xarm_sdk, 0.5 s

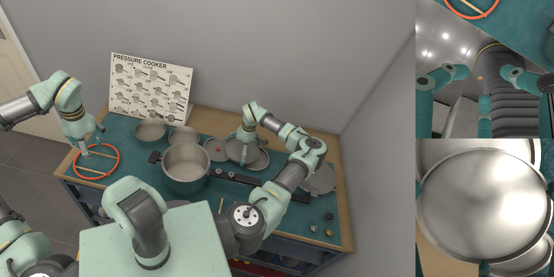R 492 -455 49, 0 -1 -100, -12 99 -1, 142, tips 0 -88 143, 75 43 144, -75 42 144. L 443 151 303, 0 0 -100, 50 -86 0, 46, tips 0 31 147, 27 -15 147, -27 -15 146. Base. Camera -141 -26 976, 60 -24 -76, -29 -96 7
right.set_servo_cartesian([492.2, -454.7, 49.3, -179.7, 0.1, -173.1])
right.set_gripper_position(850)
right.move_thumb(0.0, -87.5, 143.5)
right.move_index(75.1, 43.0, 143.9)
right.move_middle(-74.8, 42.4, 144.0)
left.set_servo_cartesian([443.5, 150.6, 302.6, -179.8, 0.0, 30.2])
left.set_gripper_position(273)
left.move_thumb(0.0, 30.8, 146.5)
left.move_index(26.9, -15.3, 146.6)
left.move_middle(-26.6, -15.2, 146.4)
base.move(0.0, 0.0, 0.0)

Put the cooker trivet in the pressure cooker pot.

right.set_servo_cartesian([527.8, -421.6, 50.2, -180.0, 0.4, -167.2])
right.move_thumb(2.0, -67.6, 150.1)
right.move_index(55.7, 27.0, 150.9)
right.move_middle(-59.6, 32.1, 149.3)
left.set_servo_cartesian([443.4, 151.3, 302.5, -179.9, 0.0, 30.2])
left.set_gripper_position(272)
left.move_thumb(0.0, 30.6, 146.5)
left.move_index(26.4, -15.6, 146.1)
left.move_middle(-26.5, -15.1, 146.4)
base.move(9.4, 17.2, -5.3)
